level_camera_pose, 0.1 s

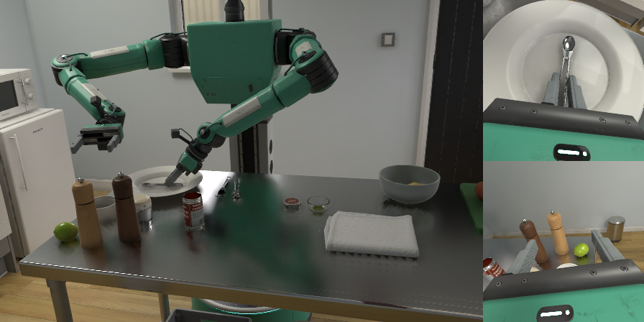R -428 356 1174, -2 13 -99, -100 1 2, 90. L -256 527 1332, -70 71 1, 1 0 100, 15. Camera 549, -1 33 94, 100 4 0
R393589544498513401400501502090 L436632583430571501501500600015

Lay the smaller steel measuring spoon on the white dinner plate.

L436632583430571501501500600030
